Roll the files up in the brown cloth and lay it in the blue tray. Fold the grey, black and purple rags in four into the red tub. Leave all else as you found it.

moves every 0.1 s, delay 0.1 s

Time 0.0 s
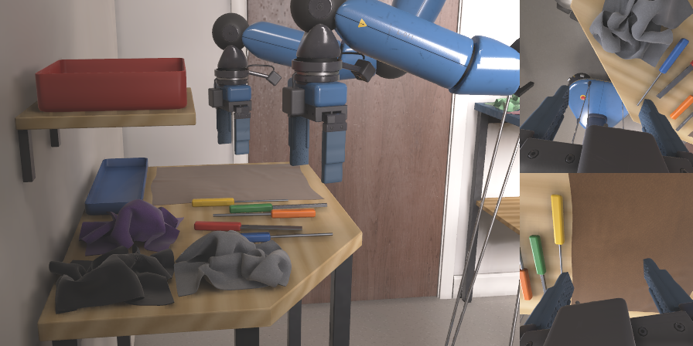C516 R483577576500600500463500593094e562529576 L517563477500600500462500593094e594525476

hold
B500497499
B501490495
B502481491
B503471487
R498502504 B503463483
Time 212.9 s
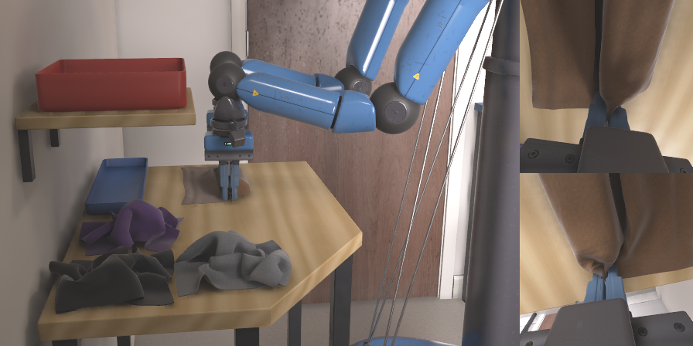C516 R478600625500600500400500495006e553555647 L481600563500600500600500505007e560552553

hold
hold
L500500500500500500497
hold
hold
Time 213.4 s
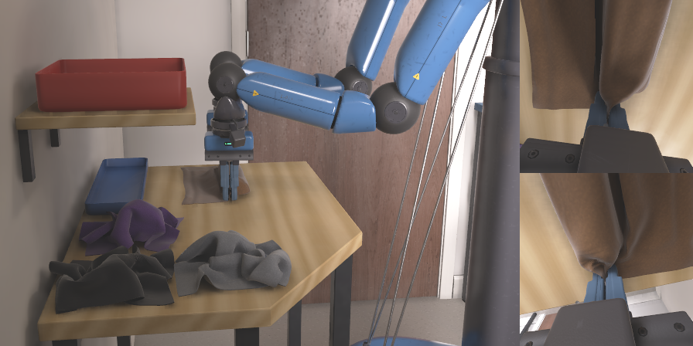C516 R478600625500600500400500495006e553555647 L481600563500600500600500505006e560552553

hold
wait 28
R500497500 L501497500
R500493500500500501500 L501493500500500501500
R500489500500500502500 L500489499500499502500
R500487500500499502500 L500487499499499502500
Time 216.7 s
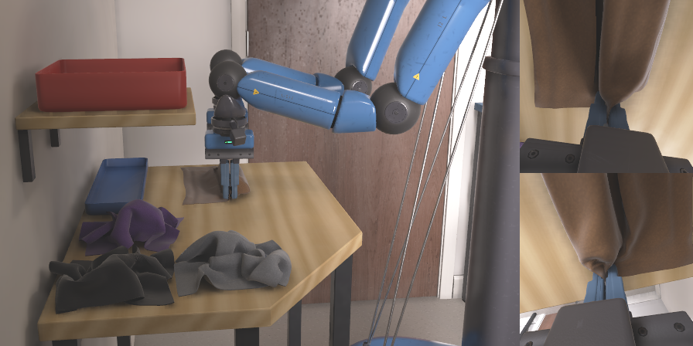C516 R478598625499600500400499495006e553555647 L482599563499600500600501505006e560553553

R499485499500499503500 L499485499499500502500
R497485499500499503500 L499485499500500503500
R497486499500499503500 L498485499500499503500
R497485499500499503500 L498486499500499503500
R497485499500500503500 L498486499500499503500
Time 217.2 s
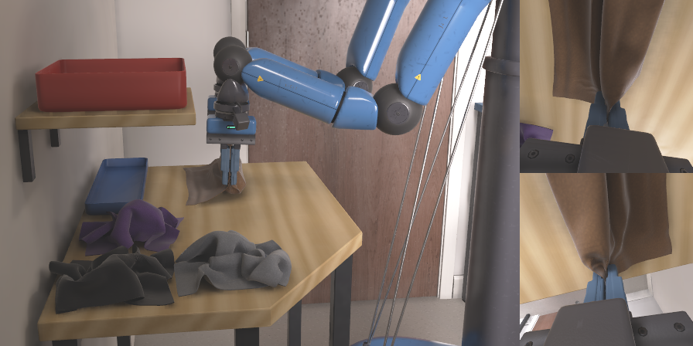C516 R477591625494600500400494493006e553555647 L481591562495600500600505506006e561553553

R496486498499500503500 L498486498500499503500
R496486498499499503500 L497485498500499503500
R495486498500499503500 L497486498500499504500
R495486498500499504500 L497486498499499504500
R495486498500499504500 L497486498499499503500
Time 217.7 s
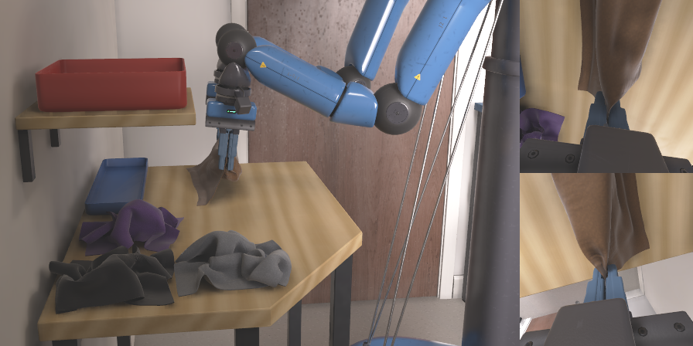C516 R474583624488599499401488492006e552555646 L479583561488599499599512508006e561553553

R495486498500499504500 L497485498500499504500
R495486498500499503500 L497486498500499504500
R494486498499499503500 L496486498500500504500
R494487498499499504500 L495486498500500504500
R495490498500500503500 L496489498499499503500
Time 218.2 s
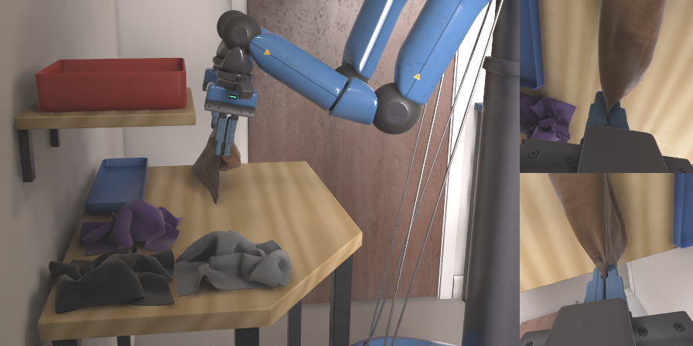C516 R471575622481598498402481490006e550554645 L477575560481598498598519509006e560553553

R497492499500500502500 L498492499499499502500
hold
L500498500
hold
hold
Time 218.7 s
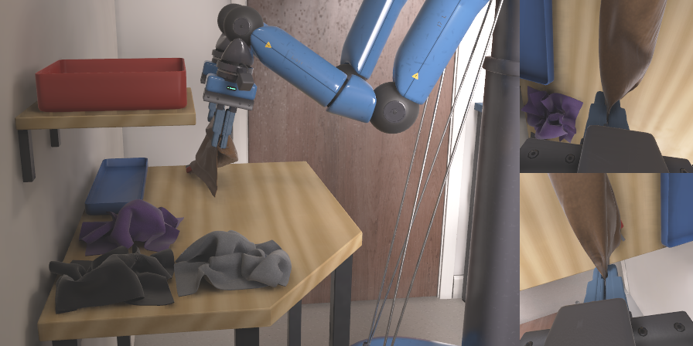C516 R470572622478598497403478490006e549553645 L476572559478597497597522510006e560552553

hold
hold
hold
R500499500
hold
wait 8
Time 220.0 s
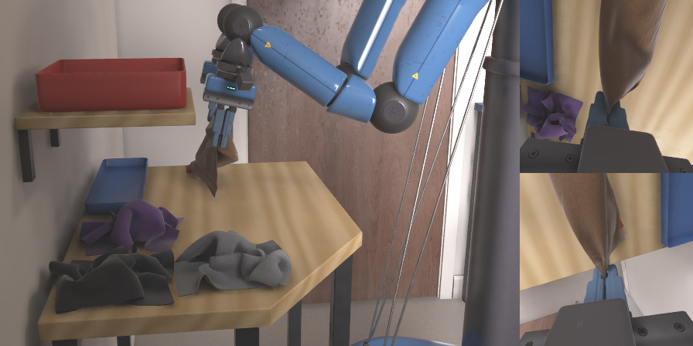C516 R470572622478598497403478490006e549553645 L476572559478598497597522510006e559552553

hold
hold
hold
hold
hold
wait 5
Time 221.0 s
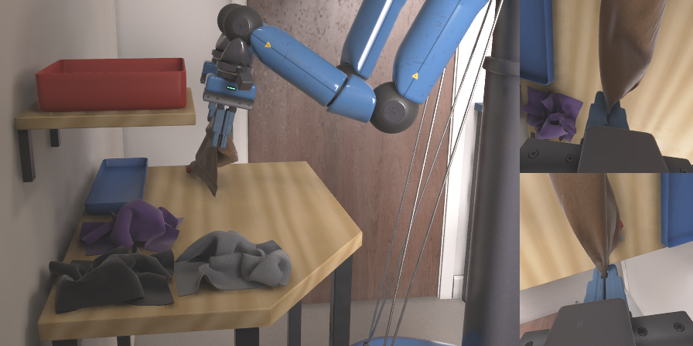C516 R470572622478598497403478490006e549553645 L476572559478598497597522510006e559552553

hold
hold
hold
hold
hold
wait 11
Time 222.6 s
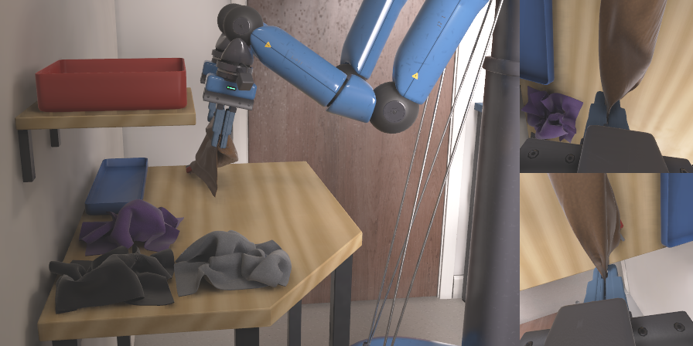C516 R470572622478598497403478490006e549553645 L476572559478598497597522510006e559552553

hold
hold
hold
hold
hold
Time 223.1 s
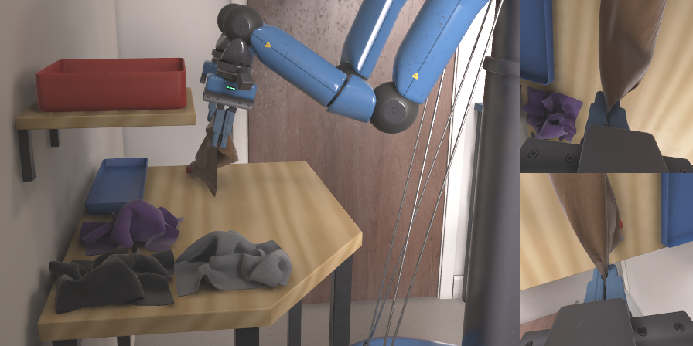C516 R470572622478598497403478490006e549553645 L476572559478598497597522510006e559552553

hold
hold
hold
hold
hold
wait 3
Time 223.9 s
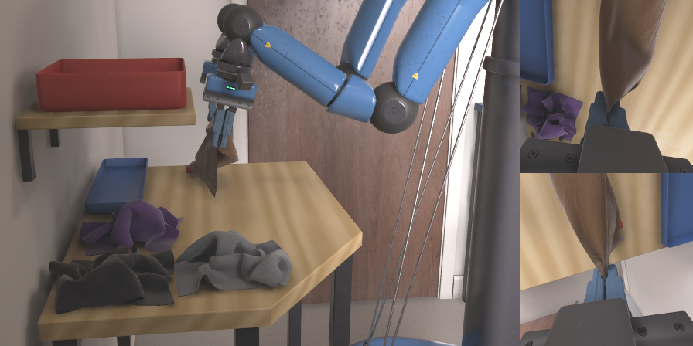C516 R470572622478598498403478490006e549553645 L476572559478598497597522510006e559552553

hold
hold
hold
hold
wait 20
R502503500 L502503501
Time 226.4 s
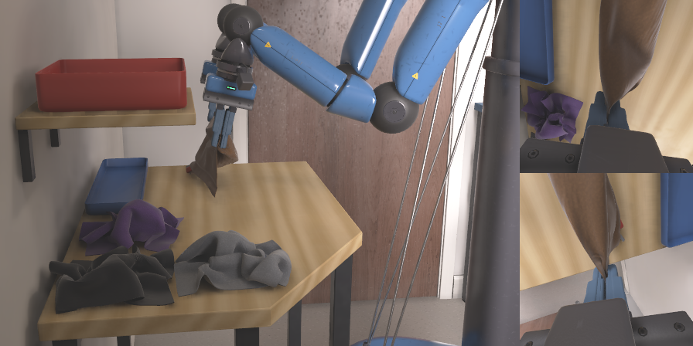C516 R470572622478598498403478490006e549553645 L476572559478598497597522510006e559552553

R504507501500499499500 L505507501501500499500
R506511502500499498500 L508510502501499498500
R508515502501499497500 L509513502500499497500
R508517502501499496500 L509515503500499497500
R506517501500499496500 L508515503500499497500
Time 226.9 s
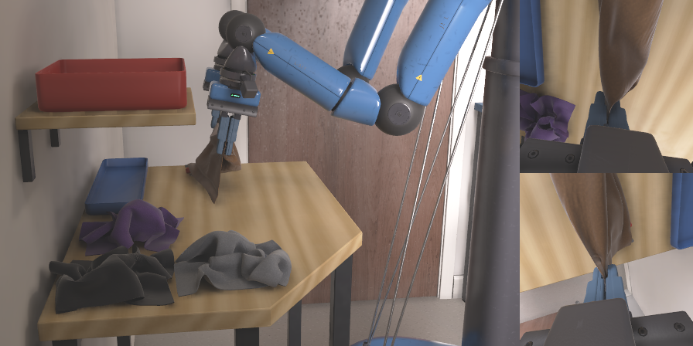C516 R472577622481598498403481488006e552554646 L479577560481598498598519511006e562553553

R501516501500499497500 L506515502500499497500
R497516501500499497500 L502516501501499497500
R494515500500499497500 L498516501501498497500
R492514500501499497500 L494515500501498497500
R490513500501499497500 L492514500501499497500
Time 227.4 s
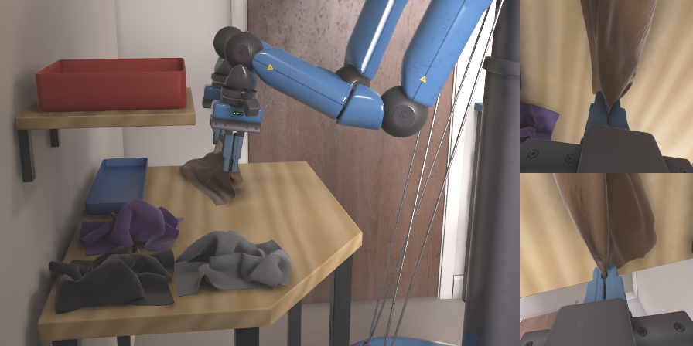C516 R472586623488599498402488486006e551554646 L481586561487599498598513514006e564554553

R489513499500499497500 L491514499500499497500
R488512499500499497500 L490513499500499497500
R488511499501499498500 L490511499501499497500
R491508498500499498500 L492509499
R494506499500499499500 L494507499500500498500
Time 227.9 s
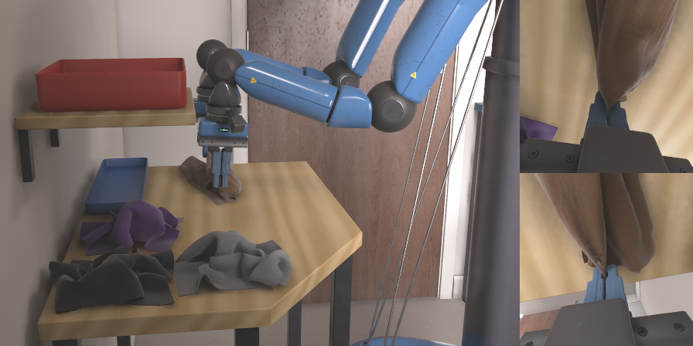C516 R466593623494600499401494484006e545551645 L476593561493600499598507516006e558551553

R497502500
hold
hold
hold
R500500500
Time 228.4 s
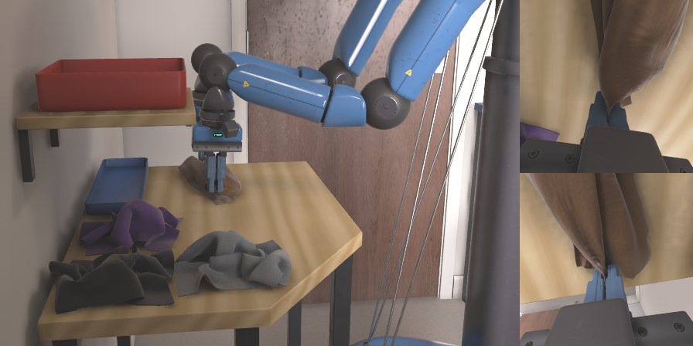C516 R464595622494600499402494484006e543550644 L474595561495600499599505516006e556550553

hold
hold
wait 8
R500500500500500500524 L500500500500499500524
hold
hold
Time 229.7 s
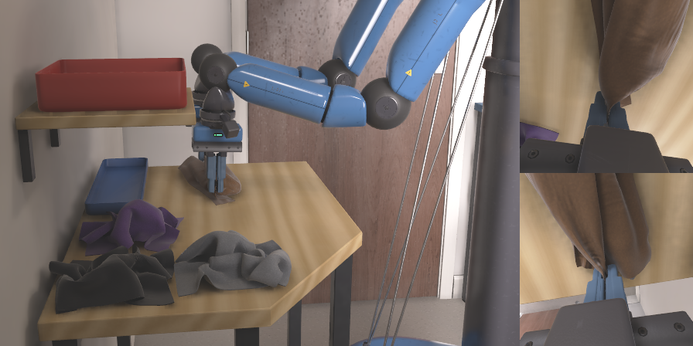C516 R464595622495600499402494484006e543550644 L474595561495600499598505517006e556550553

hold
hold
hold
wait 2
R500499500 L500499500
R500495500 L500495499501501501500
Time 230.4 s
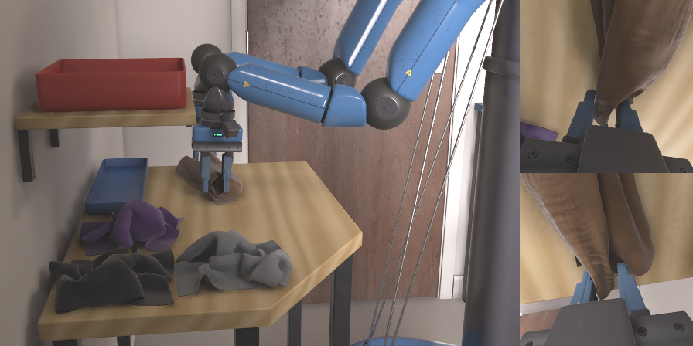C516 R464595622495600499402494484030e543550644 L474595561495600499598505517030e556550553

R500490501 L500489498502501502500
R500485502500501501500 L501482496504501502500
R498480502500501502500 L500477495506502503500
R496478501500501503500 L500477492508502504500
R494478500499501503500 L499479488511502505500
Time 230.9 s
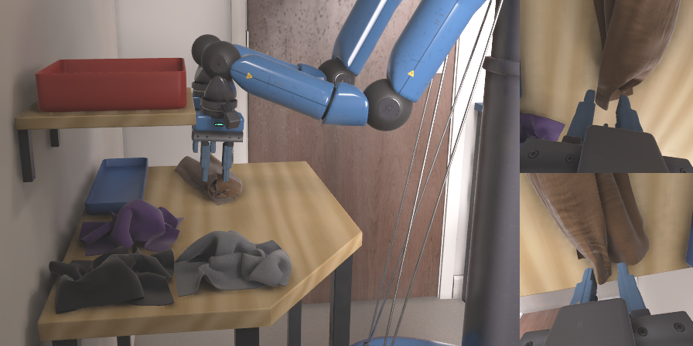C516 R463589623493600499401493484030e542550644 L474588559491600505599508515030e556551551

R491480498499501503500 L498481485513503505500
R489481497500502503500 L498483484514503505500
R490485497500501502500 L498488487512502504500
R492490498500500502500 L499492491508501502500
R496494499 L499495495504501501500
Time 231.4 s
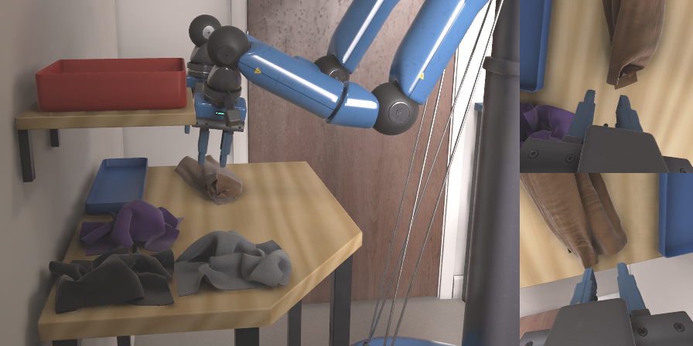C516 R459578622487599498402487487030e538548643 L473578552483594528598513513030e557551544

hold
hold
R500500500
hold
hold
R500500500500500500510 L500500500501500500493
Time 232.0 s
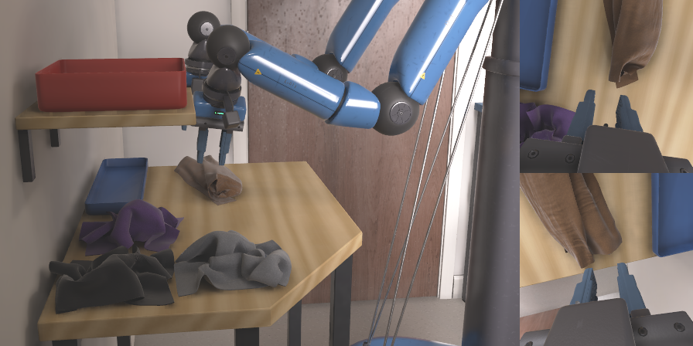C516 R458577622486599498402486487030e537547643 L473577550483593532598514513030e557551543

hold
hold
L501499500500500500493
hold
L500500500500500500493
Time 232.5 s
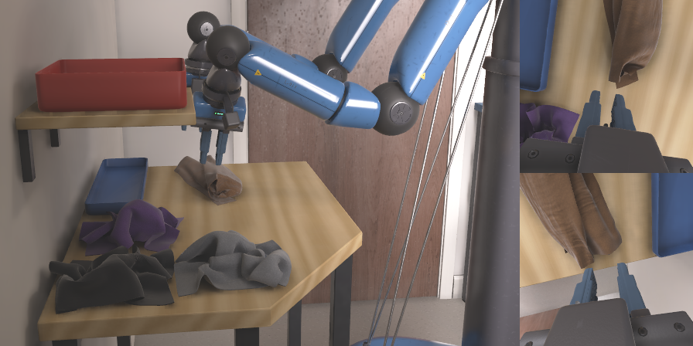C516 R457577622486599498402486487030e537547643 L473577550483593533598514513018e557551543

L500500500
L500500500500500500496
hold
L500499500500500500497
R499505500500500499500 L503506502498500498500
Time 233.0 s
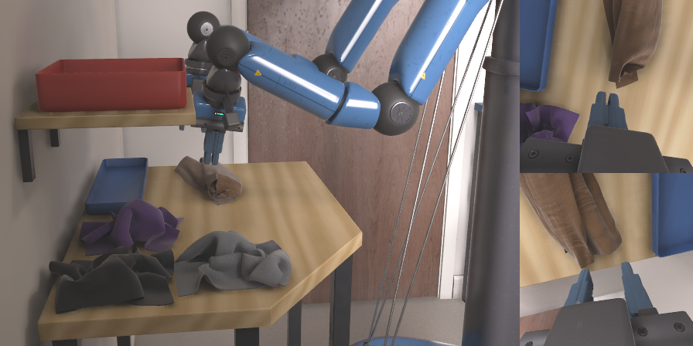C516 R457577622486599498402486487040e537547643 L473577550483593533598514513004e557551543

R495518498500500495500 L507521506495499495500
R492528498501500492500 L510534509493499492500
R491530498501501492500 L511538510493500490500
R493528498501500493500 L509534509494500492500
R496522498 L505527505496499496500
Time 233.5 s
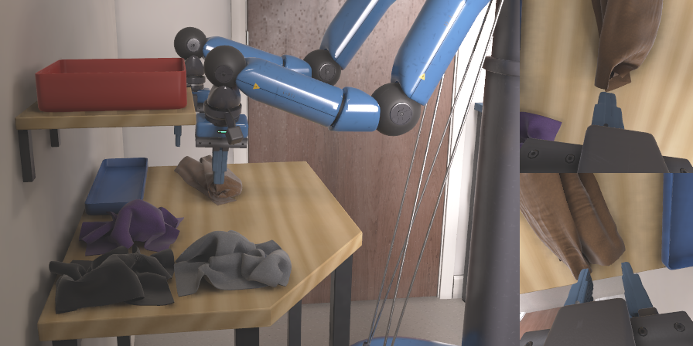C516 R454588621496600499401496487040e532544642 L477590554494597524599503512000e558552546

R499515499500500499500 L503519502
R501509500 L502511500500500500500
R501505500500500500493 L499506499
R500502500 L493502498
L487500496
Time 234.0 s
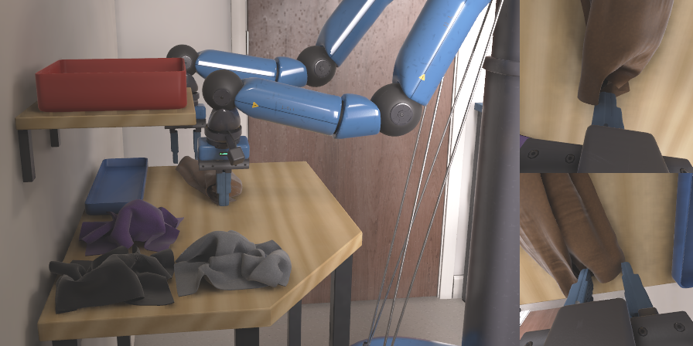C516 R454596620500600500401500487040e530542641 L478600555497598521599500513000e559552547

R498500500 L482500495
R498500500500500500493 L480500495
L478500495
R499500500500500500493 L478500495
L478501496
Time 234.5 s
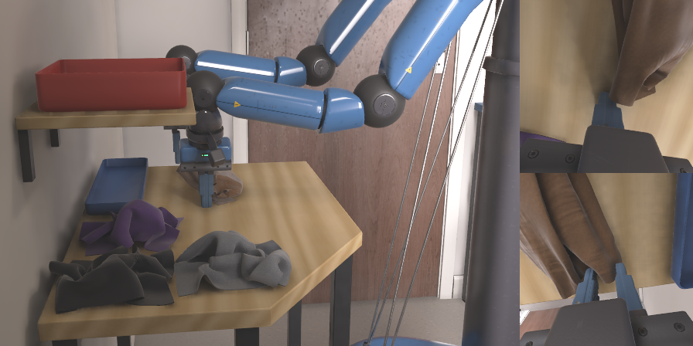C516 R453596620500600500401500487026e530542641 L469600553497598521599500513000e550547546

R499500500500500500493 L480500497
L484500498
R500500499500500500496 L489500498
hold
R501499500500500500497
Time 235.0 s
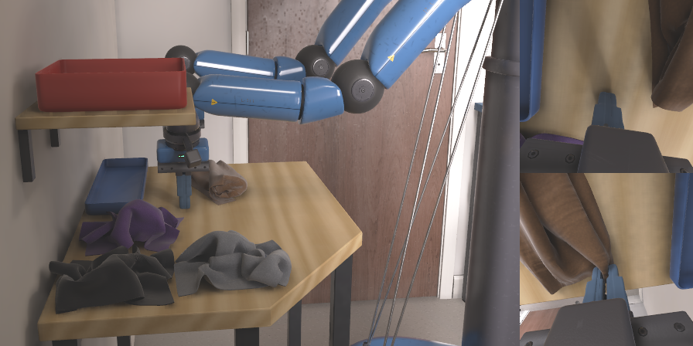C516 R453596620500600500401500487008e530542641 L459600551498598521599500513000e541541545

hold
R500500500500500500497
hold
hold
hold
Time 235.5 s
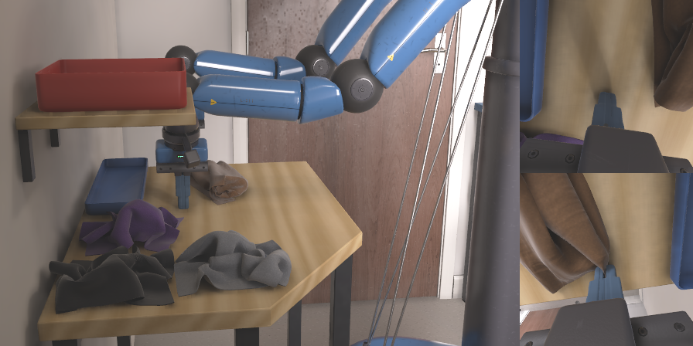C516 R453596620500600500401500487002e529542641 L459600551497598521599500513000e541541545

L505498501498500499500
L511496501496500499500
L517493501494500500500
L522492502492500499500
L524495503493500499500
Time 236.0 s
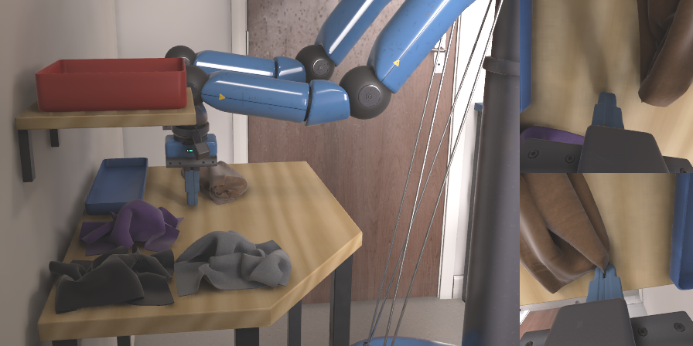C516 R453596620500600500401500487002e529542641 L465598551498599513599500513000e545544546

L525499504494500499500
L524503505495500499500
L521505506496500499500
L514507506497500499500
L506509506498500499500
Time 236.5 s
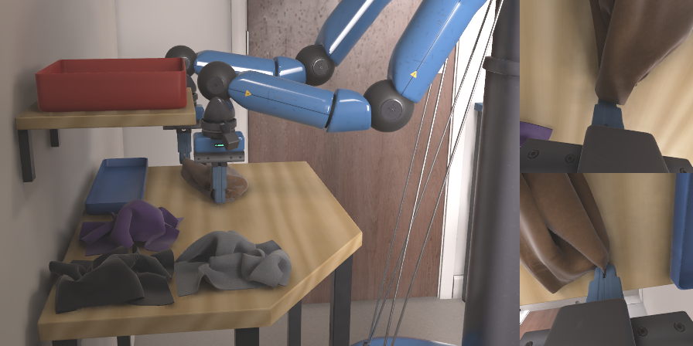C516 R453596620500600500401500487002e529542641 L478598554500600503599500513000e556551550

L502506503
L500502500
L496502498
L490501497
L484501495
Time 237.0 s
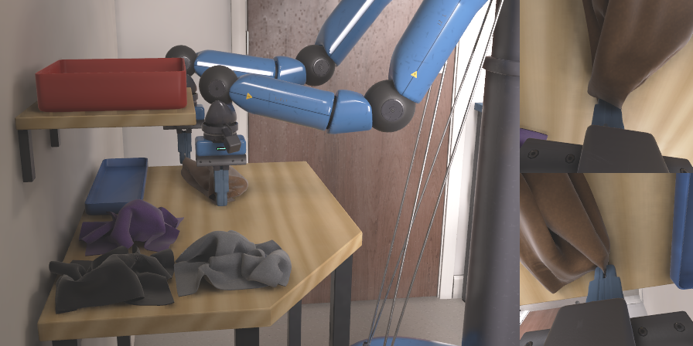C516 R453596620500600500401500487002e530542641 L477600555500600502599500513000e557551551

L478502494
L476502494
L477502495
L477502495
L477502496
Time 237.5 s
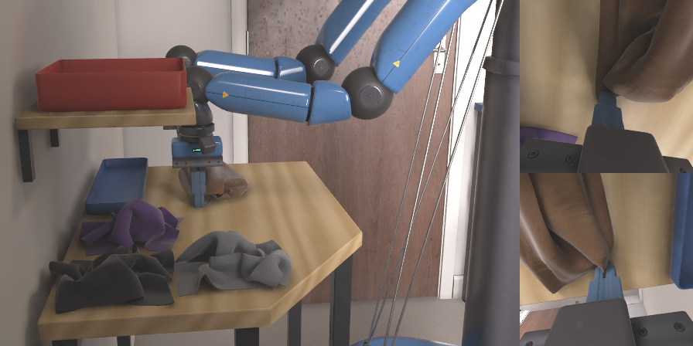C516 R453596620500600500401500487002e530542641 L465600552500600502599499513000e546545550

L481502497
L487502498
L493502499
hold
hold
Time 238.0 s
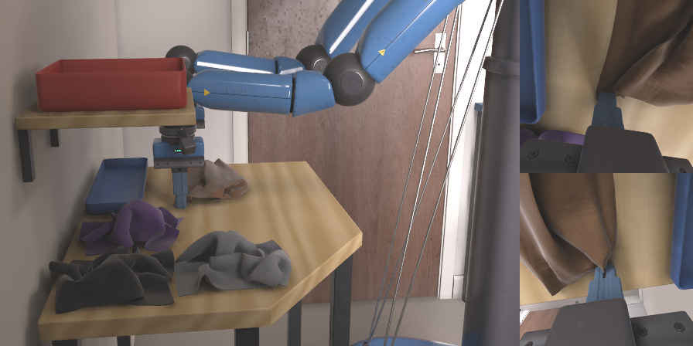C516 R453596620500600500401500487002e530542641 L458600551500600502599499513000e538538549

L500496499500500500510
L500490499500500501532
L500482500501500502500
L500478502502500502540
L500480503503500502540
L500485504503500502538
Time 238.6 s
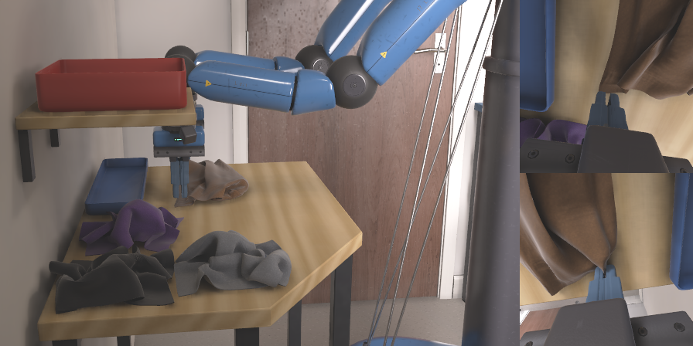C516 R453596620500600500401500487002e529542641 L458593551498600503599502513012e539539549

L500493502
hold
L500500500
hold
L500499500500501501493
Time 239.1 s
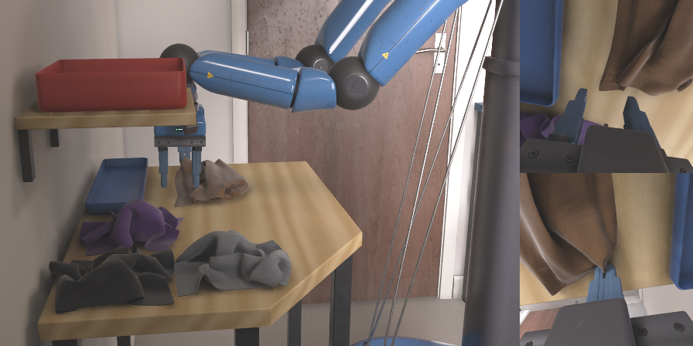C516 R453596620500600500401500487002e529542641 L458590552496600506599503513050e540540549

hold
L500500500500500500500
hold
hold
L501499500500500500493
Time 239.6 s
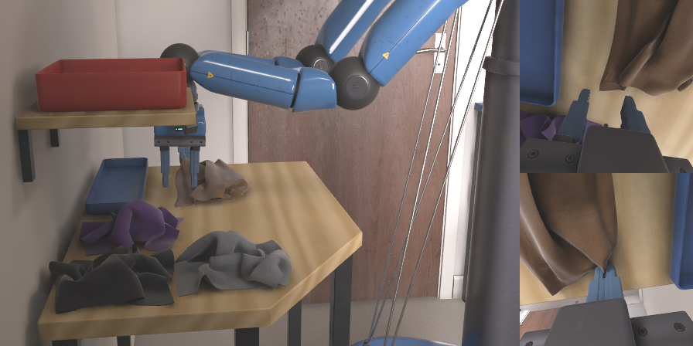C516 R453596620500600500401500487002e530542641 L458590552496600506599503513043e540540549

hold
L500500500500500500496
L501502501
L504510507498500498500
L508520512496500497500
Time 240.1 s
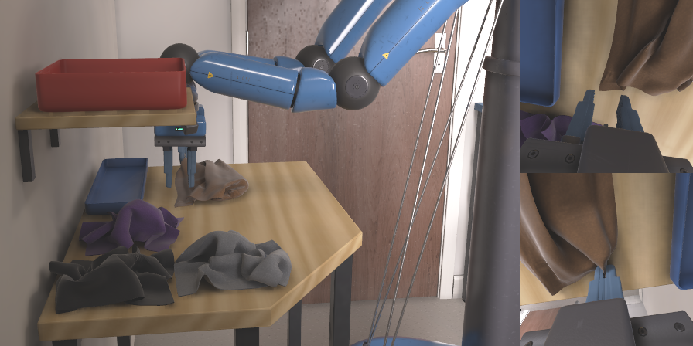C516 R453596620500600500401500487002e530542641 L458590552496600506599503513032e540540549

L508522511496500497500
L506519509497500498500
L503512505
L502507501
L501503500
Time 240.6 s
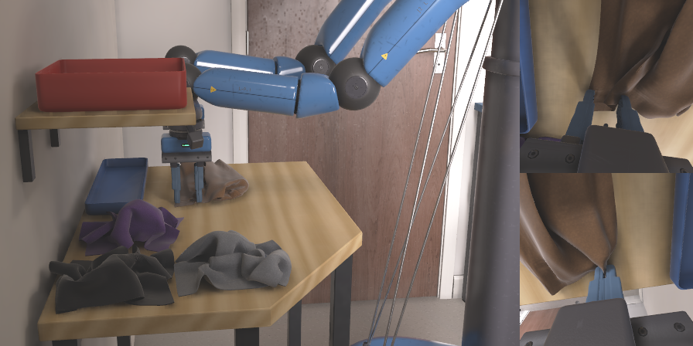C516 R453596620500600500401500487002e530542641 L461600557500600500599500513032e541541552

L501502500
L501502500499500500493
hold
L501502499500500500493
hold
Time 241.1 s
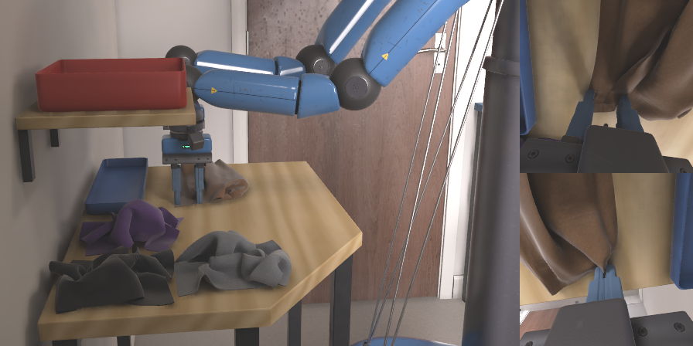C516 R453596620500600500401500487002e530542641 L461600557500600500599500513032e541541552

hold
L500502500500500500497
hold
hold
L500502500500499500493
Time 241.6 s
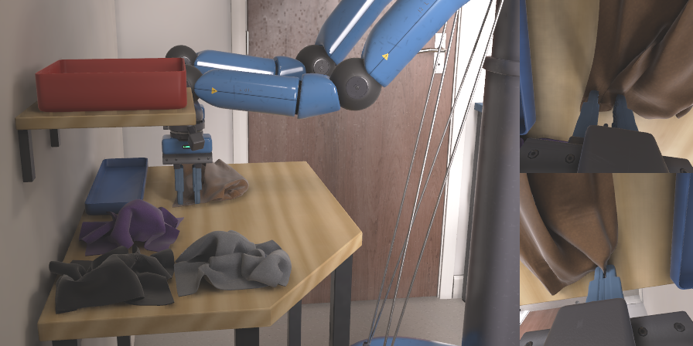C516 R453596620500600500401500487002e530542641 L461600557500600500599500513022e541541552

hold
L500502499500500500500
hold
hold
L500502500500500500494
hold
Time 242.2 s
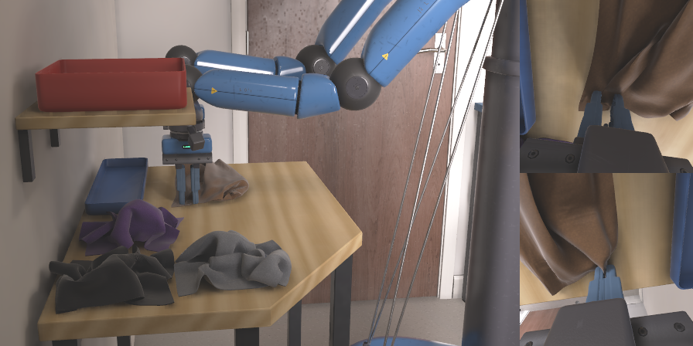C516 R453596620500600500401500487002e530542641 L461600557500600500599500513015e541541552

L500502500500500500497
hold
L501502499500500499506
hold
L501502500500500500500
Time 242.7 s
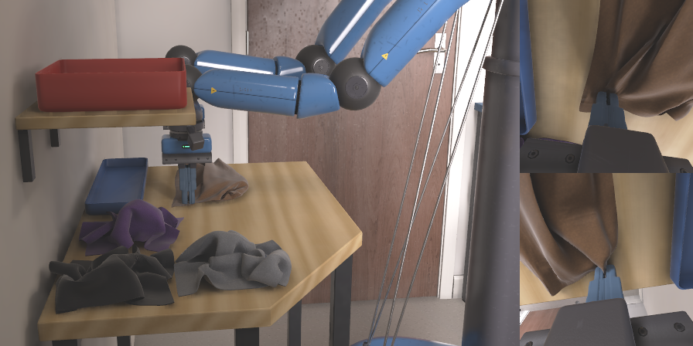C516 R453596620500600500401500487002e529542641 L461600557500600500599500513003e541541552

hold
hold
hold
L501502499500500500497
hold
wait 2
